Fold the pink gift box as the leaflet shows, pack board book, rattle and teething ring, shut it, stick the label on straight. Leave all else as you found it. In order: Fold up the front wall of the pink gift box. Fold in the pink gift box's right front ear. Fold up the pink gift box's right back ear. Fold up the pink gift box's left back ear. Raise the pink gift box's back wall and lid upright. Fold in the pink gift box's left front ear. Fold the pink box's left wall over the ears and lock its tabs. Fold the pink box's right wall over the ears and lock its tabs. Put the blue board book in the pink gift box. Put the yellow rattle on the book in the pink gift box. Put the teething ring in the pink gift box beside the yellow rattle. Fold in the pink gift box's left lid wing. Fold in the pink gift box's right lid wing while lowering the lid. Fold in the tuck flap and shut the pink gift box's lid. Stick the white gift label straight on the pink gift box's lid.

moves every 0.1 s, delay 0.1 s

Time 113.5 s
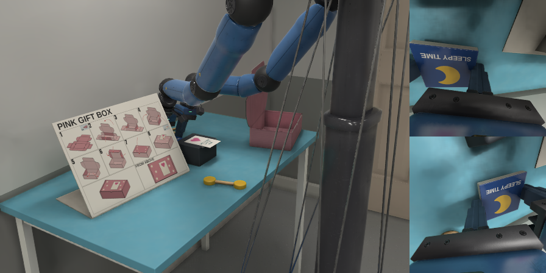C521 R464666694469594489437471428000e550600658 L446667674476597497434482428000e495592606

R498470497 L504469505
R498471497 L504471505
R498474497 L505474505
R498483496 L505483504
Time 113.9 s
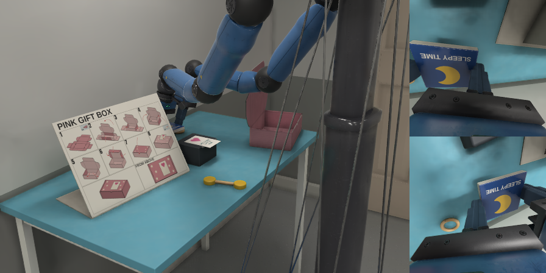C521 R465654695469594489437471428000e551601658 L446654675476597497434482427000e495594604

L504493504
hold
hold
R509498484 L515497493
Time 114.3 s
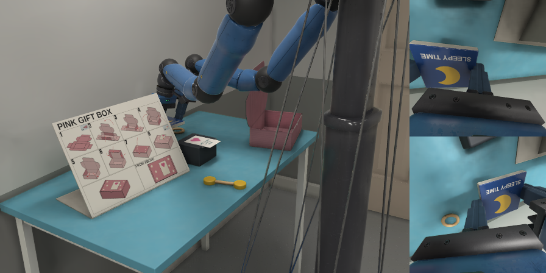C521 R465650695469594489437471428000e550600658 L446650675476597497434482427000e496593605

R522496473 L528496481
R529495466 L536495474
R532495464 L538495472
R531496462 L537496471
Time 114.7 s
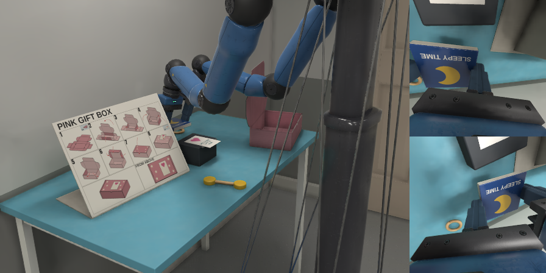C521 R474649687469594489437471428000e559607652 L455649667476597497434482427000e502601596

R528497462 L535497470
R525498460 L532498468
R523499458 L530499466
R521499456 L527499464
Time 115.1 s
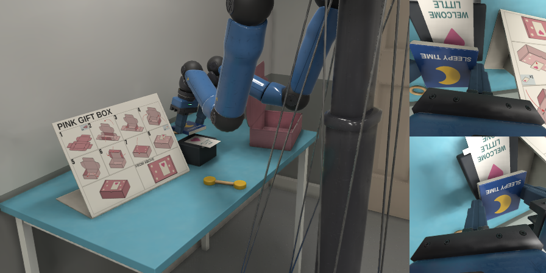C521 R488648672469594490437471428000e574614642 L469648652476597497434482427000e511610581

R519499454 L525498462
R517499453 L523499461
R515499453 L521500461
R514499456 L519500464
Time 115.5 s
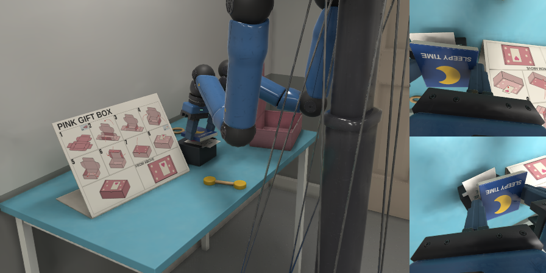C521 R497648655469595490437472428000e587616633 L479648634476597497434482427000e518615564

R512499462 L517499469
R506499475 L512499483
L506499497
R497498496
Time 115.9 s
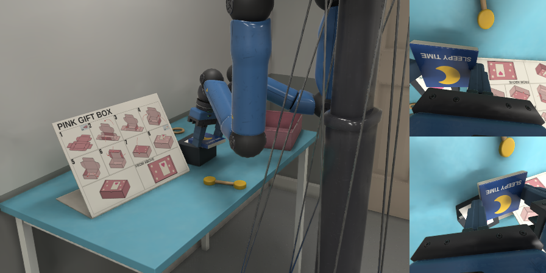C521 R504648640469595490437472428000e596616630 L485648620476597497434482428000e522616550

hold
hold
hold
hold
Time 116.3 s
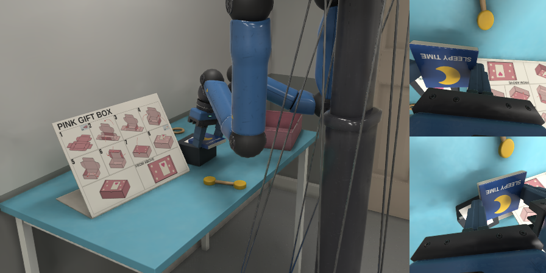C521 R504648641469595489437471428000e596616630 L485649621476597497434481428000e522616550

B499499499
B498498497
B498496494
B497495492
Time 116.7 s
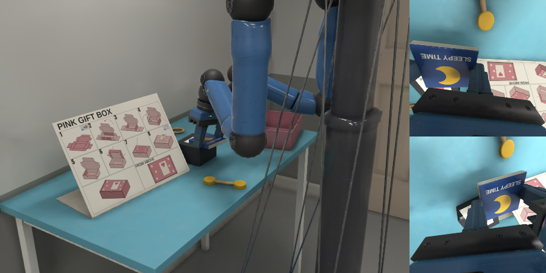C521 R504648641469595489437471428000e597616630 L486649621476597497433481428000e523616550

B496494491
B495494489
B495493487
B494493487
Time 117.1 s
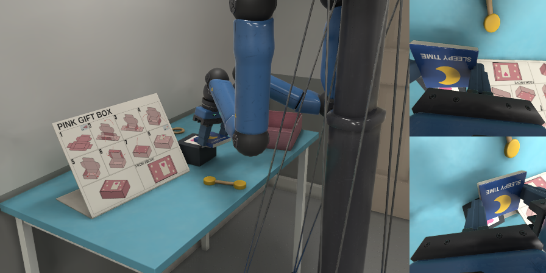C521 R509648644469595490435471430000e601616630 L490648624476597498431481430000e525616552

B494492487
B494492486
B495492486
B495493487
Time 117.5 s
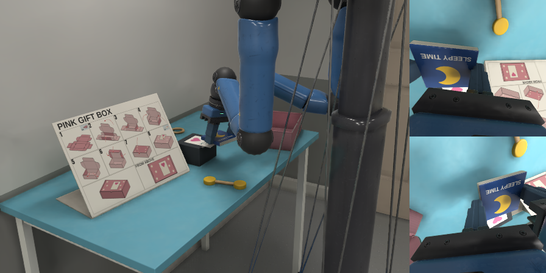C521 R516648647469595492432471433000e608616630 L496648628476597499428481433000e528616555

B495493488
B495494489
B496495490
L503498503 B497496492
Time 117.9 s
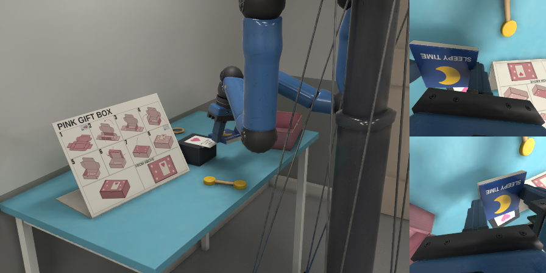C521 R523648650468595493429471436000e613616629 L502648632476597500426481436000e531616558

B498496495
B499498497
B499498497
B495493488
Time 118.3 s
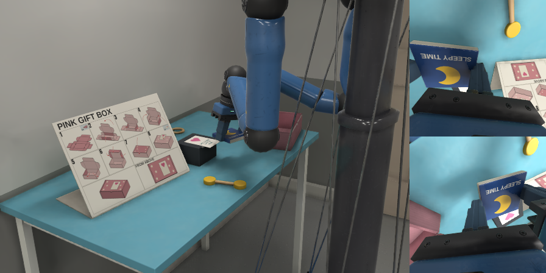C521 R526648651468595493428471437000e616616629 L505648634476597500425481437000e533616559

B488484472
B481476457
B477471448
B476469446
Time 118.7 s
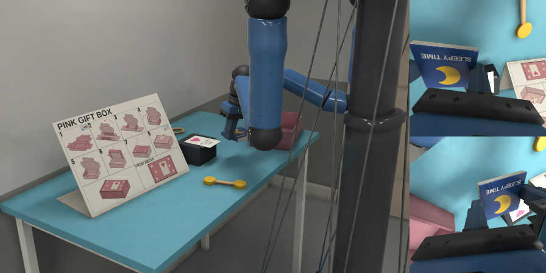C521 R538648656468595496423472443000e628616627 L516649640477597502420482443000e539616564

B478471450
B483478460
B490487475
hold
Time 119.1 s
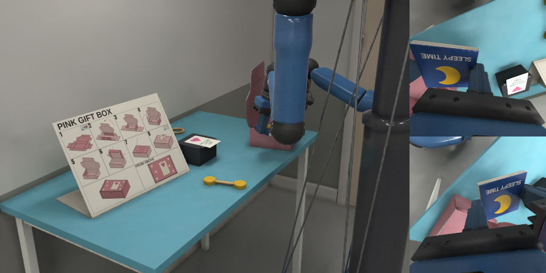C521 R569648663467594501416471455000e650616620 L544648651476597505412481456000e553616572

hold
hold
hold
hold
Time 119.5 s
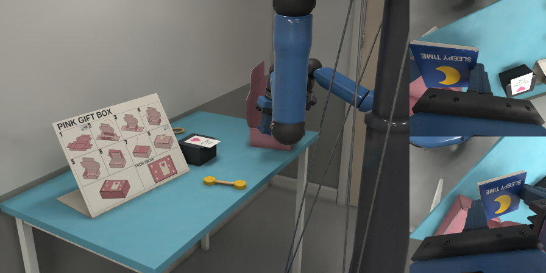C521 R569648663468595501415471456000e652616620 L545649651477597506412482457000e554616572

hold
hold
hold
hold
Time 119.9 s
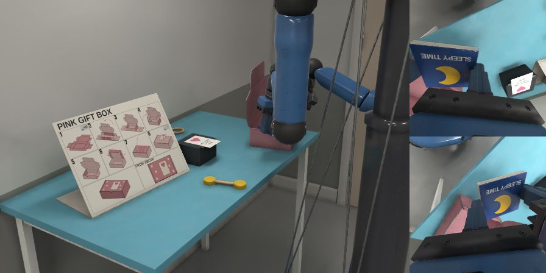C521 R570648663467595501415471456000e652616620 L546648651476597506412481457000e554616572

hold
hold
hold
R496499497502501496500 L504499502504501492500
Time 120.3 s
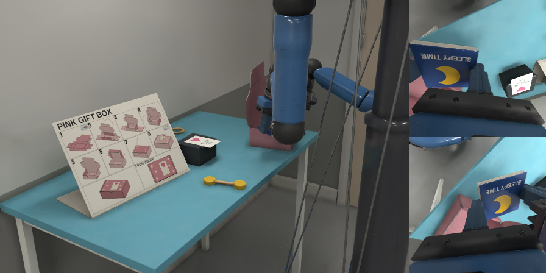C521 R570648663468595501415471456000e652616620 L545648651477597506412481457000e554616572

R496500497505502490500 L503499503506502486500
R495500498506502488500 L502499502507502485500
R495499500505500489500 L503499502507501485500
R495498507503495494500 L506499506505496490500
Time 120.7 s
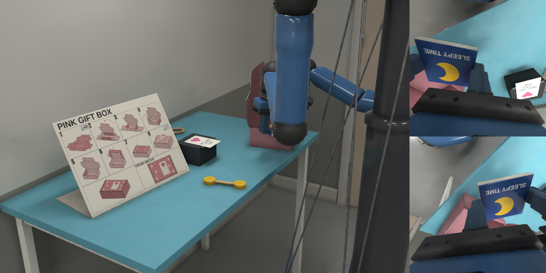C521 R570649663482598509410487457000e648616622 L545649652491599512409497458000e554616569

R496499515501489499500 L509499510503490496500
R497499519500486501500 L511498513502488498500
R496499519499486502500 L511498514502487498500
R495499519499486502500 L510499514502487498500
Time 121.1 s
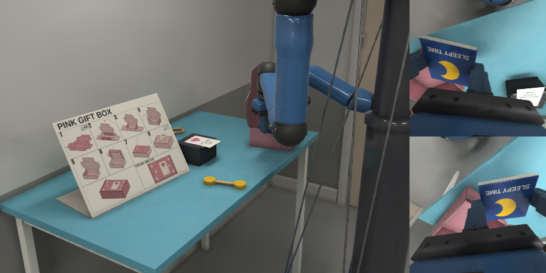C521 R570649669488599510416495446000e643616625 L547649654496599516415505447000e554616570

R495499520499485501500 L510499515502487499500
R495499522499485501500 L511498519502487499500
R496500525499486501500 L512498523502487498500
R497499530499486502500 L513497528502487498500
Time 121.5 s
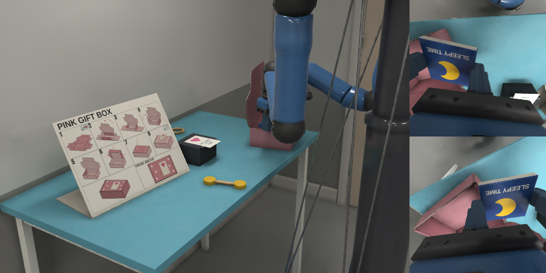C521 R570649679486599507429495429000e639615629 L550649660493599515429505430000e554616576

R497499534498485502500 L514497533502487499500
R498499538499486501500 L514497538502488499500
R499499541499486501500 L514497542502488498500
R499501542499487501500 L515498544502488498500
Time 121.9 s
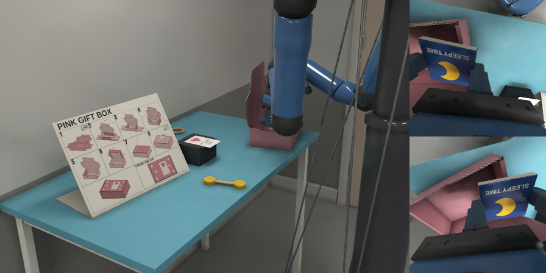C521 R569649695484599504445495416000e633613639 L554649672489599513444505417000e555615589

R499504542499488501500 L514501545503489499500
R499513535499489501500 L512510540503491499500
R498524526499491501500 L509520532503493499500
R497532514 L505529521503495499500
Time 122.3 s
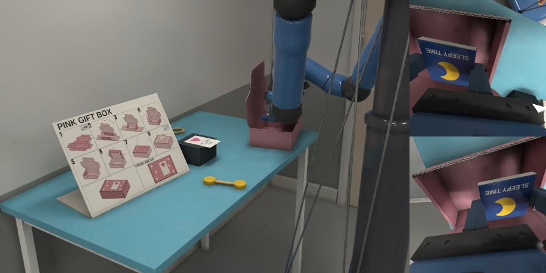C521 R570651715484599501461495408000e627608652 L559652689487599510459505409000e558610605

R497536503499498501500 L502533512
R497537498 L500533507
R497534496 L500530506
R497525496 L500521505
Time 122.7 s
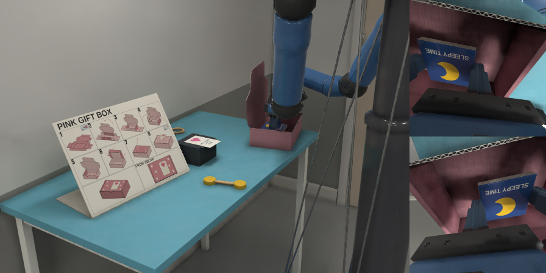C521 R569666720483599501465495406000e626606655 L559667694487599510464505407000e558609609

R498516495 L501511505
R499508495 L502504505
R500504495 L502499504
R501503500 L500498500
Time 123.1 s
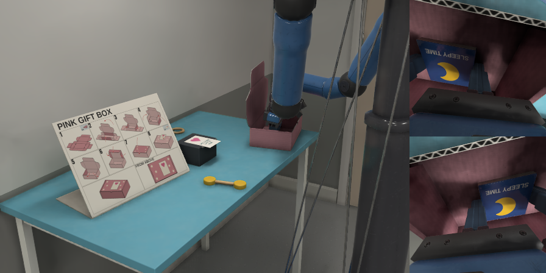C521 R568673720483599501465495406000e625606656 L559674694487599511464505407000e558609609

R503503504 L498498496
R503502504 L498498496
L499499497
R500499500
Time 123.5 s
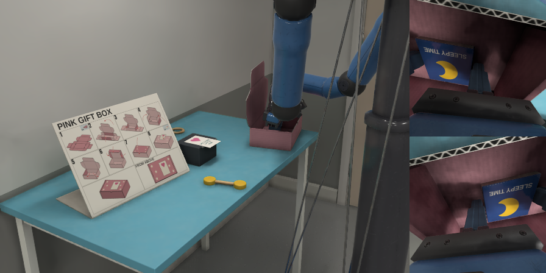C521 R569674722483599500466494406000e625605657 L558674693488598512464507407000e558610606

R500499500
hold
hold
hold
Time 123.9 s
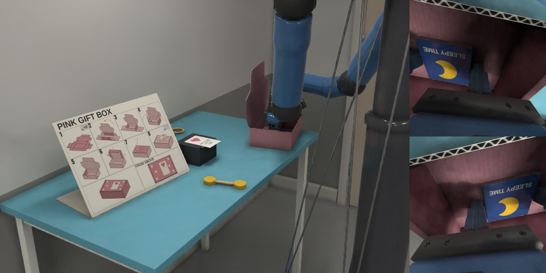C521 R569674722483599500466494406000e625605657 L558674693488598513464507407000e557610606

hold
R501499500
hold
hold
hold
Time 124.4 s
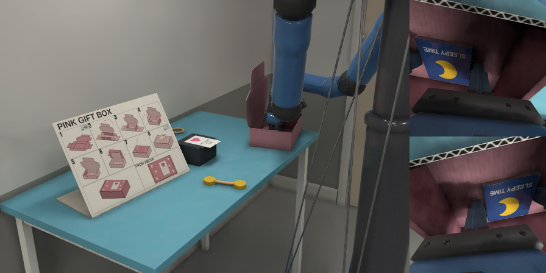C521 R569673722483599500465494406000e625605657 L558674693488598513464507407000e557610606

R500484501 L500482499
R500466502 L499463498
R501455503 L499453496
R504454502 L501451491
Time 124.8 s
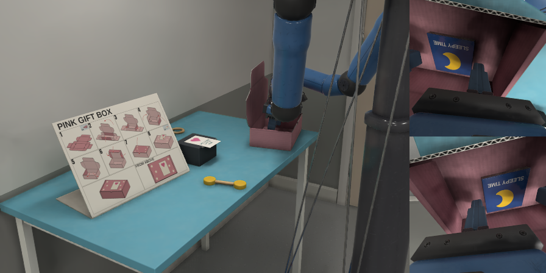C521 R569664722483599500465494406000e625605657 L558663692488598513463507407000e557610605

R517462497 L509463478
R532474491 L516479464
R542487486 L519491459499500500500
R546496484 L518497464
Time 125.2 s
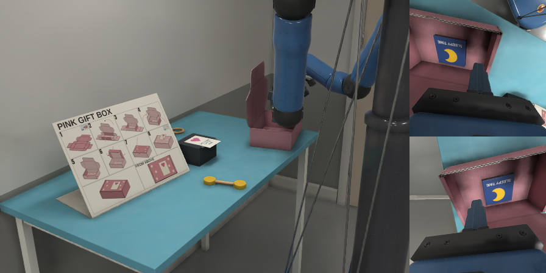C521 R579649721483598500465494406000e629607655 L563649681488598513463508407000e558612599

R543501485 L511500478
R535502488
R520501494
hold
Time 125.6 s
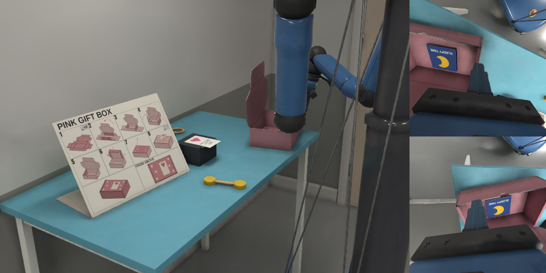C521 R596649714482598500465494406000e639612646 L567649673488598512463507407000e558614591

hold
hold
R500500499
hold
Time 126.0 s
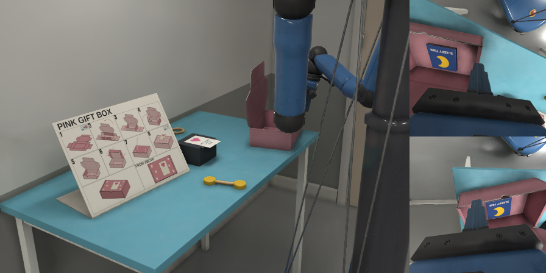C521 R597649715483599499466493406000e639612645 L566649673488599512463507407000e558614591

L501500500
L501500500
R500500499
hold
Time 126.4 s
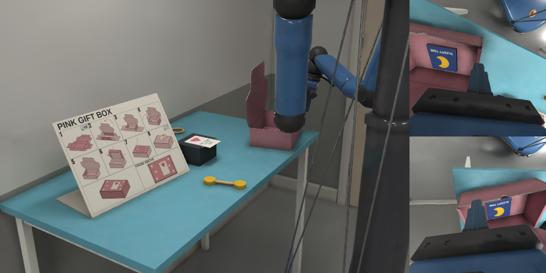C521 R597649714483599499465494406000e639613645 L567649673488599512463507407000e558614591

hold
hold
B501498505
B504492518
B508485536
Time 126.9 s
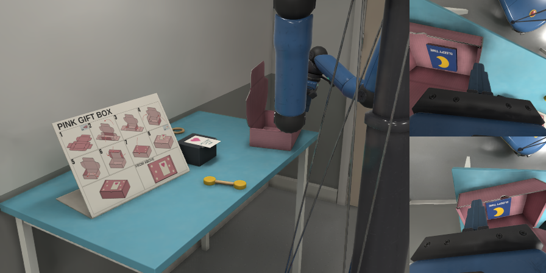C521 R596649714483599499466494406000e639613645 L566649673488599512464507407000e558614591

R501501502 L501500501 B511480550
B513478557
B513478556
B510481547
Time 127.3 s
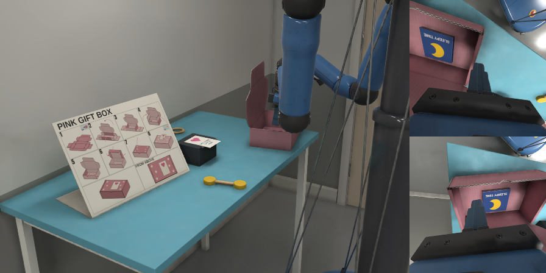C521 R583649719483599497479494402000e635613656 L559649674486599510477507403000e562614591

B507488533
B503495515
hold
hold
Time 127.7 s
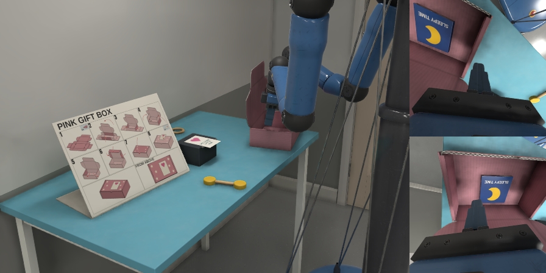C521 R572649721484599495490493401000e630613664 L553649674485599509488507401000e565614592

hold
hold
hold
hold
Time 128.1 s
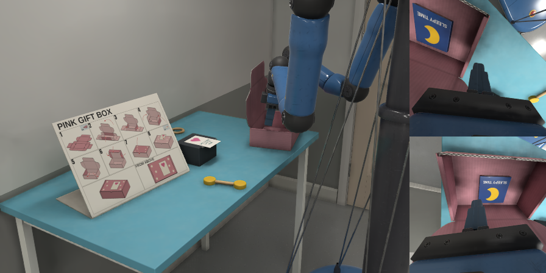C521 R572649720484599495490494401000e630613663 L553649673485599509487507401000e564614592

hold
hold
R511499509 L491502485500501499510
R523500519 L482504470499502498513
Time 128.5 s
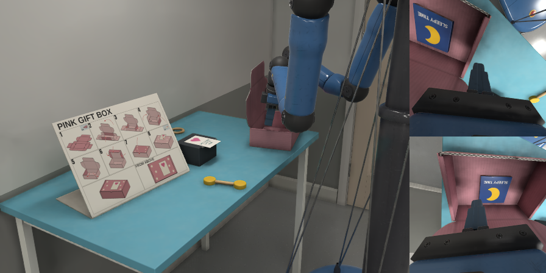C521 R572649721484599495490493401000e630613664 L553649673485599509487507401000e565614592

R530500525 L477506461498503498500
R533499528 L474507458498503498517
R534499530 L473507457498503498500
R534500529 L473507456498503498505
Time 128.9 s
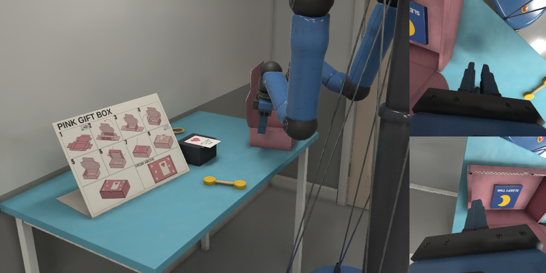C521 R584649731483598495490493401000e633612667 L543651657489599507484506402017e564616578

R530500525 L473507456498503498500
R524500521 L474507457498503498504
R514500512 L474507457498503499500
L473507456498503499505
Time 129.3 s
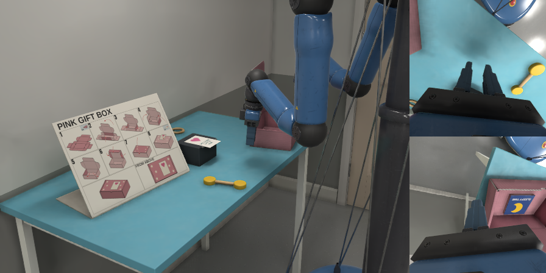C521 R597649743483598495490493401000e635611673 L532655638493600506479504402026e569616565

R500499500 L472507456497504498500
L472507456497504498503
L473507456498503498500
L474507457498503498500
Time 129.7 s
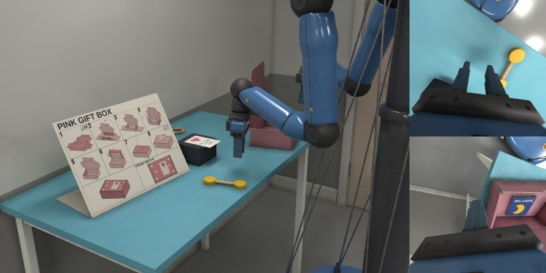C521 R598649744483599495490493401000e635610674 L520658618497600503474502404034e577615561

L476506461497503499500
L479505468497502499500
L487503481
L495501494
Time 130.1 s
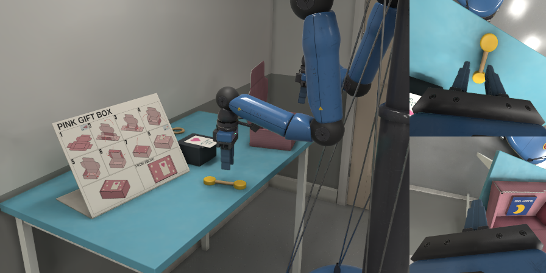C521 R598649744483599495490494401000e635610674 L510660601500600501470501405034e580615565

hold
hold
hold
hold
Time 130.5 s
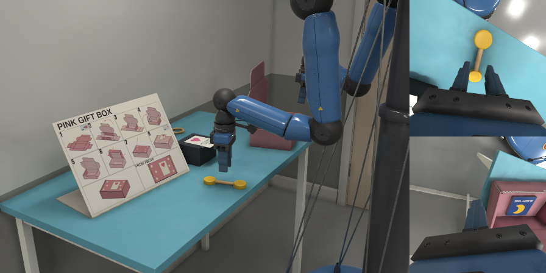C521 R598649744484599495490494401000e635610674 L508661600500600500470500405034e580615566

L499500500
R499499500 L498500500
hold
hold
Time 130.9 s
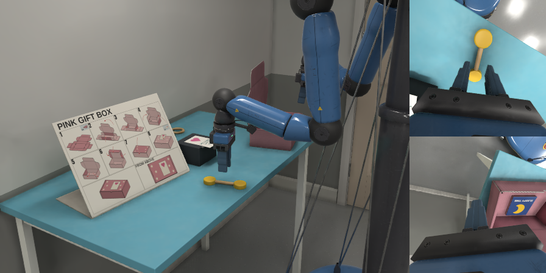C521 R598649744484599495490494401000e635610674 L508661600500600500470500405034e579615566

hold
L500508500500501500500
L500518500500502500500
L500522499
L499523499500501500500
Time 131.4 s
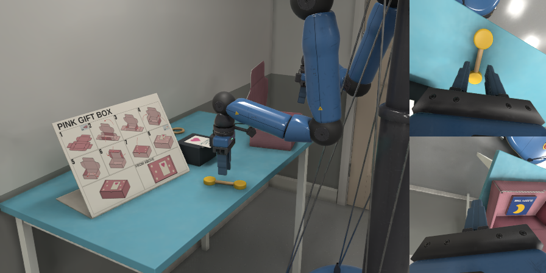C521 R598649744484599495490494401000e635610674 L508665600500600500468500405034e579615566

L500522499
L500519500
L500511500
hold
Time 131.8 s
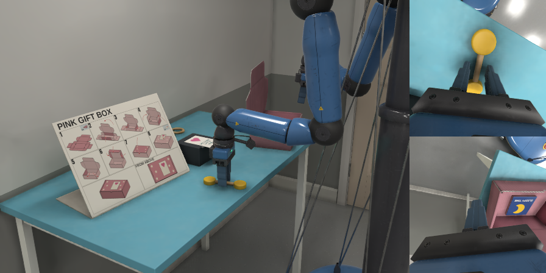C521 R598649744484599495490494401000e635610674 L508674600500600500467500405034e580615566

hold
L500499500500501500485
hold
hold
hold
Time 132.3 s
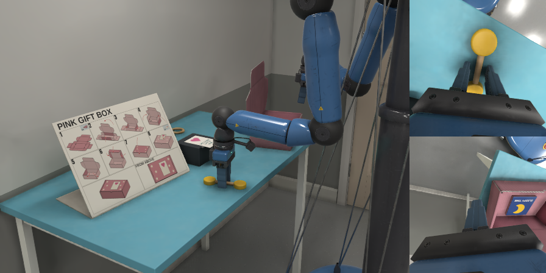C521 R598649744484599495490494401000e635610674 L508675600500600500467500406034e580615566

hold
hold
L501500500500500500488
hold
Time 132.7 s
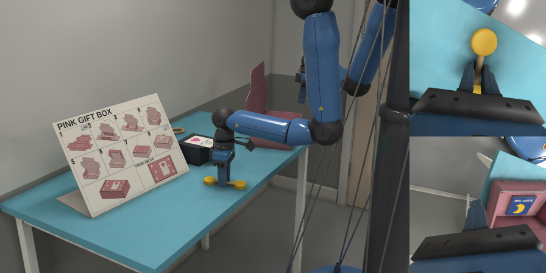C521 R598649744484599495490494401000e635610674 L507675600500600500467500406019e580615566

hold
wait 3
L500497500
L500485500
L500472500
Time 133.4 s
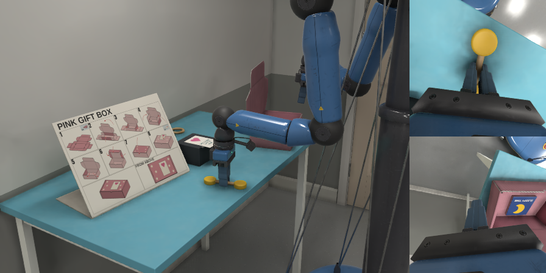C521 R598649744484599495490494401000e635610674 L508675600500600500467500406011e580615566

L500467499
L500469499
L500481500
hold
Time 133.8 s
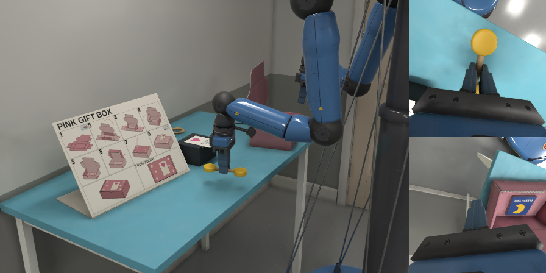C521 R598649744484599495490494401000e635610674 L508662600500600500467500406013e579615566

hold
hold
R500512500 L512498512500506500500
R500524500 L525496525500513500500
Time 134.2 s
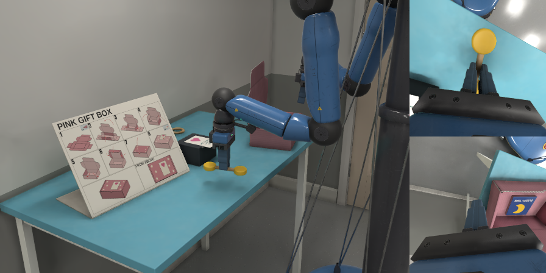C521 R598649744484599495490494401000e635610674 L508660600500600500467500406011e579615566

R501529500 L532495531501517500500
R501526500 L534495533501518500500
R500515499 L535495533500519500500
R500504499 L535495533500519499500
